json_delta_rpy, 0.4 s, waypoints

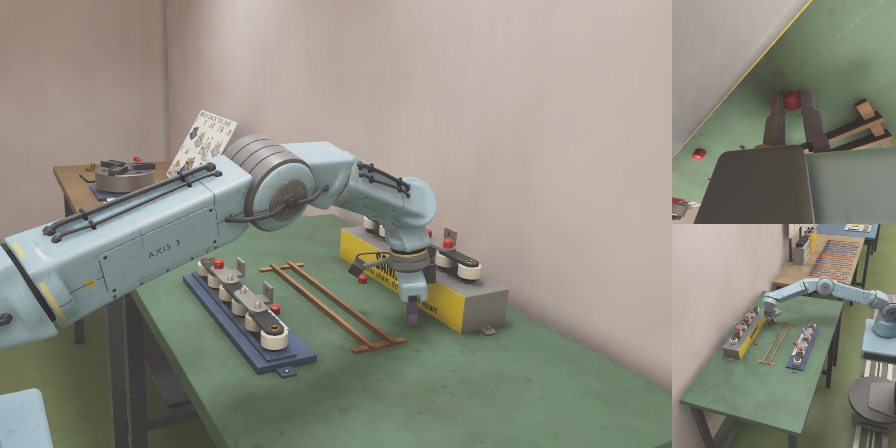R 767 149 16, 12 -6 -99, -52 -85 -2, 17. Base. Camera 138 -622 454, 50 82 -28, 86 -50 5

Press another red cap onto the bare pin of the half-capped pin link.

{"arm": {"position": {"x": -16.9, "y": 11.2, "z": 23.8}, "rotation": {"roll": 0.0, "pitch": 0.0, "yaw": -3.0}, "grip": 0.00}, "base": {"forward": 0.0, "left": 0.1, "turn_left": 0.0}}
